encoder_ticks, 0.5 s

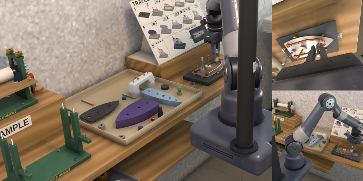R joints 42 44 77 0 60 -46, 436 -334 72, -1 0 -100, 8 -100 0, 16. Torso joints 512. Base. Camera -758 1189 850, 68 -59 -44, -68 -73 -8
2521,2543,2921,2045,2731,1522,16,512,0,0,2048

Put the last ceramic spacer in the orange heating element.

2521,2565,2932,2045,2697,1522,12,512,0,0,2048
